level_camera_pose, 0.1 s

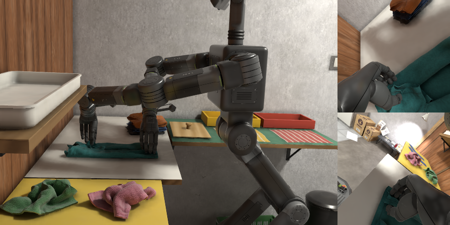R -44 454 1411, 1 99 -11, 9 -11 -99, 27, tips 15 26 124, 21 68 125, 4 68 125, -12 67 122, -27 70 109. L -305 443 1451, 2 99 -14, 13 -14 -98, 33, tips 15 -23 124, 21 -71 125, 4 -70 125, -12 -70 122, -27 -72 110. Base. Camera 1283, 1 20 98, 100 -5 0
R489614603501599489509489401027t500500500i500500500m500500500r500500500l500500500 L424611613502599486513486402033t500500500i500500500m500500500r500500500l500500500 B500500500

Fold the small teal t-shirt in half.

R489614605501600496509496401026t500501500l500499501 L424611616502600491519490402033i500499499m500499501
